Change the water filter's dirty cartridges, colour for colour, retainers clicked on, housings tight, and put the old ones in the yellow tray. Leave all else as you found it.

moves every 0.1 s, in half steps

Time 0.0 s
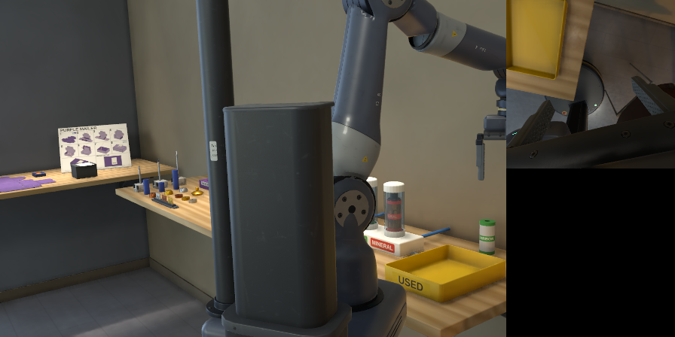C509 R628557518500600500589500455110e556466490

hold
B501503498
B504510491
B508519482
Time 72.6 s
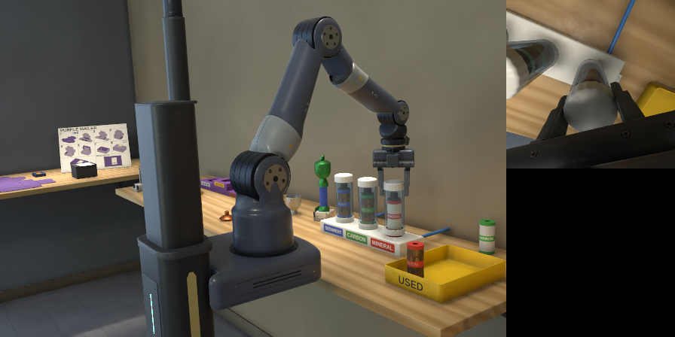C509 R595586625500600500591500459056e540477585

R499498497500618500500
R497498496502620501500
R497498496502618501500
R497498496502618501500
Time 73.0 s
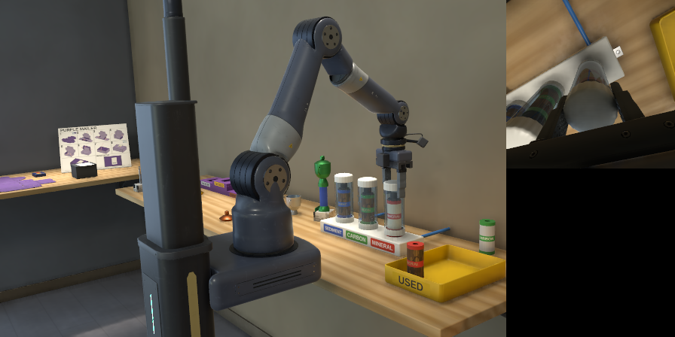C509 R595586625500600500525499403056e540477585

R499498497502618501500
R499498497502618501500
R499498497502620501500
R498498499502620501500
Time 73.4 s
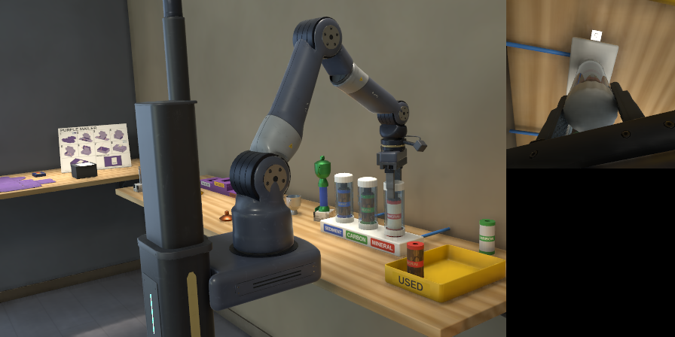C509 R595586625500600499450499413056e541477585

R498498499503620499500
R498498499501618498500
R499498497501620498500
R499498497501618498500
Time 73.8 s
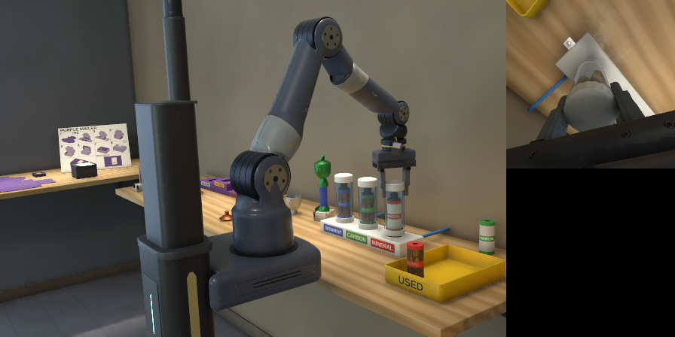C509 R595586625500600500400500496056e541477585

R499498497501618498500
R499498497501610498500
R499498497500570500500
R499498497500526500500
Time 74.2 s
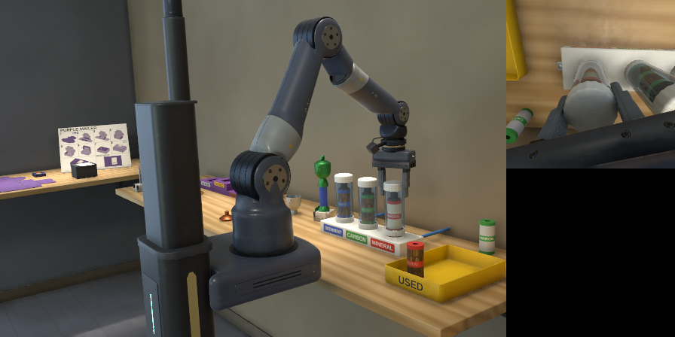C509 R594586625500600500421500562056e541477585

hold
hold
R499498497501500498511
R499498497501490498500
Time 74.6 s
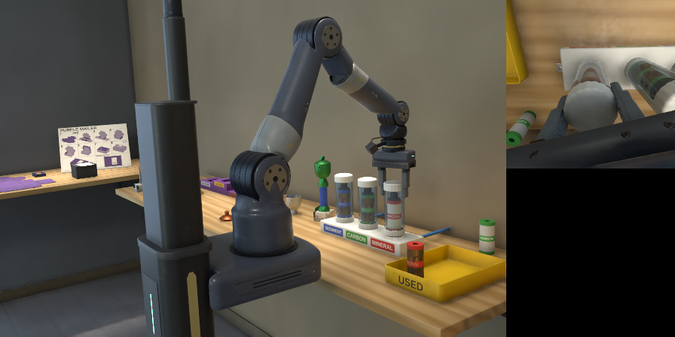C509 R594586625500600500424500565057e541477585

R499498497500450500500
R500498500500406500500
R500500500500386500500
R498500499500380500500
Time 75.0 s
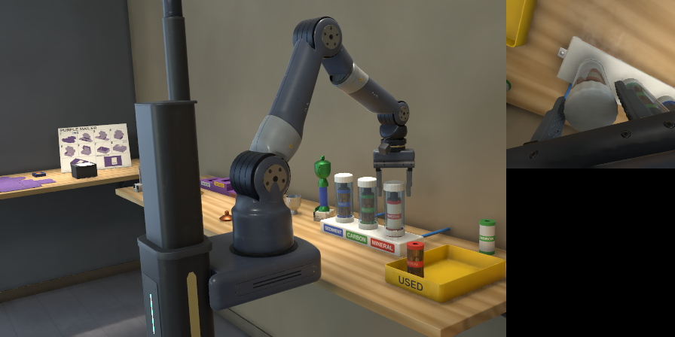C509 R595586625500600500403500523067e541477585

R498498499501382498500
R498498499501382498500
R499498497498382499500
R501500498498380499500
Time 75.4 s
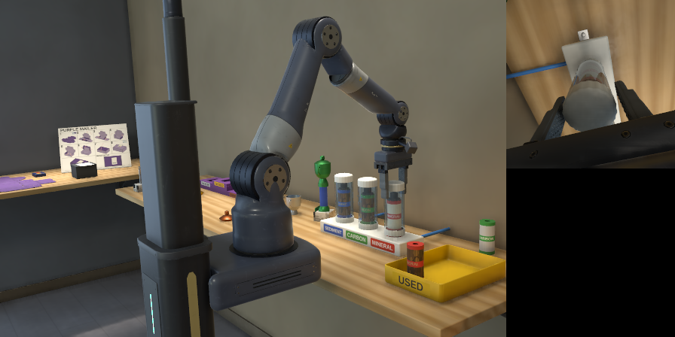C509 R594586625500600500428500431067e540477585

R500500500500382500500
R498498499500382500500
R499498497500380500500
R499498497500380500500
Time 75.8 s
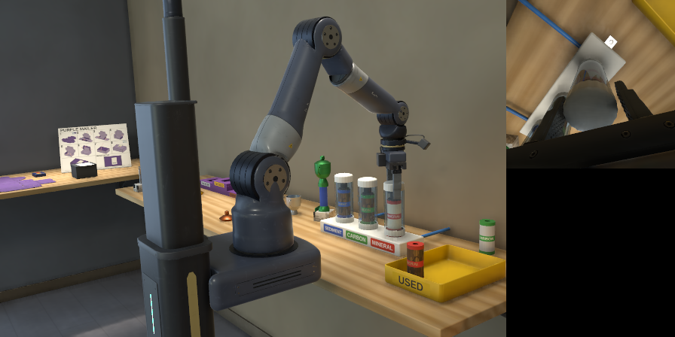C509 R594586625500600500509500400067e540477585

R499500497500380500500
R498500499500382500500
R500498500500382500500
R501498498501382498500
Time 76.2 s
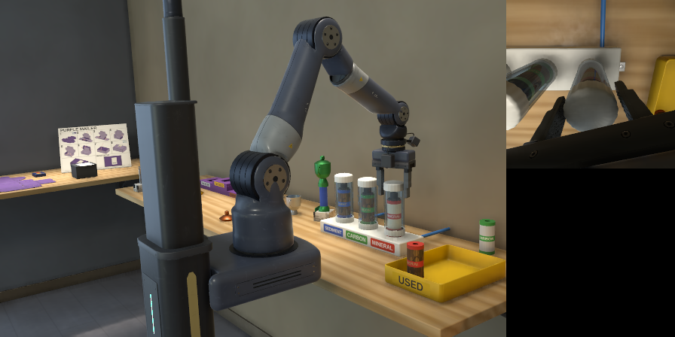C509 R594586625500600500583500444067e541477585

R499500497501380498500
R499500497498382499500
R498498499498382499500
R498498499500382500500
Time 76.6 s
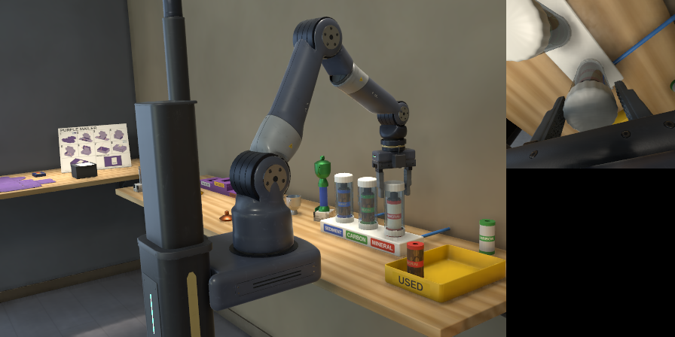C509 R595586625500600500598500519067e541477585

R499498497500380500500
R501498498501382498500
R500500500501380498500
R498500499500380500500
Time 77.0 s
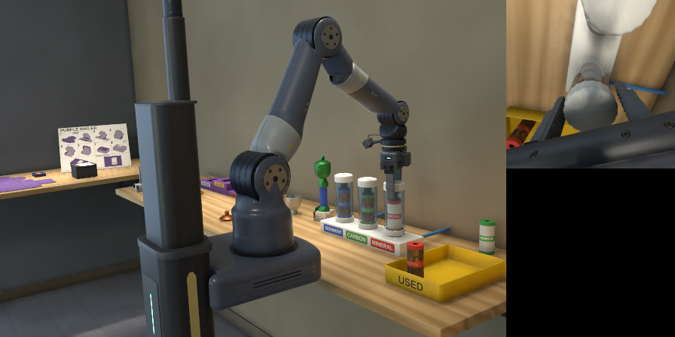C509 R595586625500600500537500593067e541477585

R499498497500380500500
R499498497500390500485
R499498497501430498500
hold
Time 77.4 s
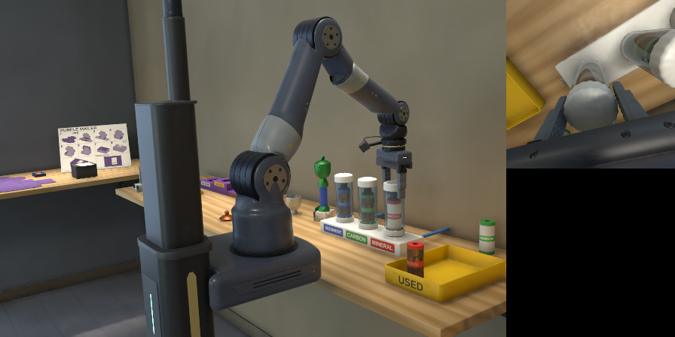C509 R595586625500600500464500593058e541477585

hold
R499498497500510500500
R499500497500550500494
R499500497500594500500
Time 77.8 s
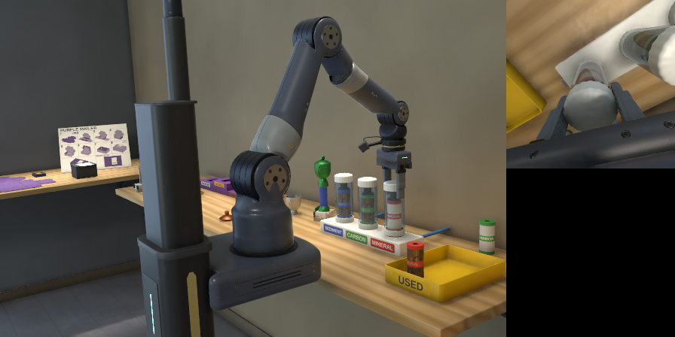C509 R595586625500600500478500597057e540477585

R499500497499616502500
R499500497501618503500
R499500497502618501500
R499500497500620500500
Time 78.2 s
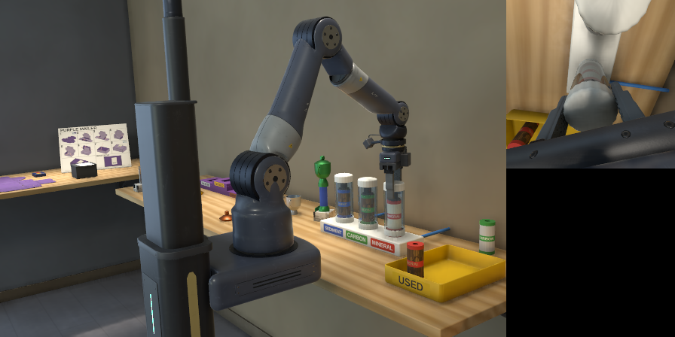C509 R595586625500600500560500580057e541477585

R499500497500620500500
R499500497502620501500
R499500497502618501500
R499500497502618501500
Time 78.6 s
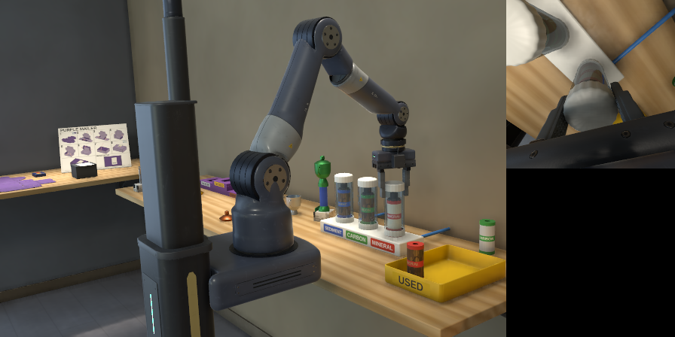C509 R595586625500600500600500502057e541477585

R499500497502618501500
R499500497502620501500
R499500497502620501500
R499500497502620501500
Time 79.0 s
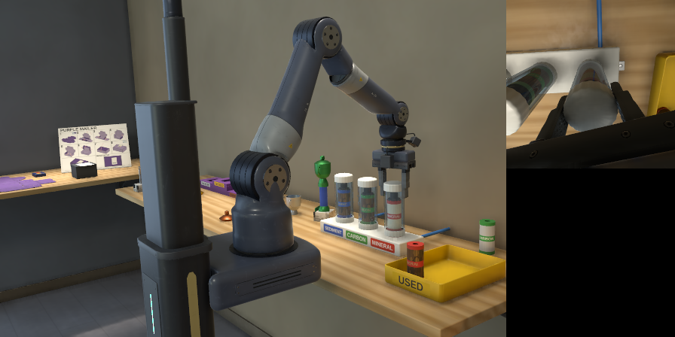C509 R595586625501600500565499424057e541477585

R499500497502618501500
R498500499502618501500
R498500499502618501500
R498500499502620501500
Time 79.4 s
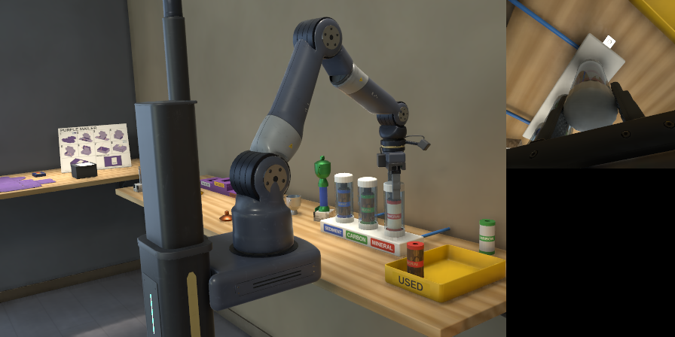C509 R595587625500600499493499400057e541477585

R498500499502620501500
R498500499503618499500
R498500499503618499500
R498500499503618499500
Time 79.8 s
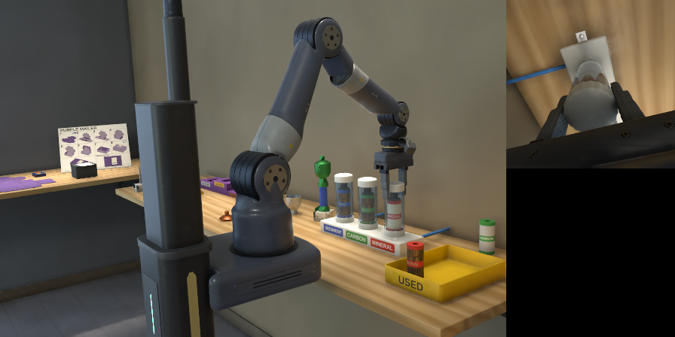C509 R595587625500600499412499453057e541477585

R498500499503618499500
R498500499503618499500
R498500499501618498500
R499498497501612498500
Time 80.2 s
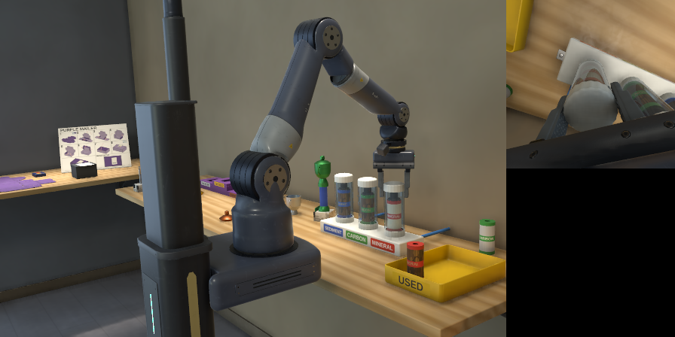C509 R594587625499600500408500539057e541477585

R499498497501570498500
hold
hold
hold
